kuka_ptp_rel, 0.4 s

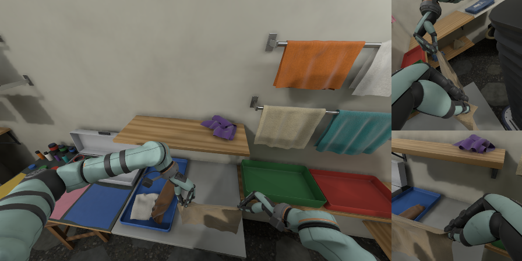R joints 7 49 -29 138 54 -66 89, 332 -103 284, -4 67 -75, 100 5 -1, 0, tips 11 39 103, 19 41 105, 3 42 107. L joints 48 52 -54 113 121 -78 -1, 321 87 282, -31 -2 -95, -6 100 0, 0, tips 12 -31 105, 18 -43 106, 3 -42 106. Torso joints 402. Base. Head 9 36. Camera 85 13 770, 80 12 -59, 15 -99 0

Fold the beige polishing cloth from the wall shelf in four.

R: PTP_REL {A1 -2.42, A2 -1.52, A3 -2.43, A4 -4.56, A5 -2.35, A6 4.46, A7 -4.26}
L: PTP_REL {A1 -4.39, A2 -1.45, A3 -1.33, A4 0.97, A5 -10.10, A6 3.46, A7 -2.08}
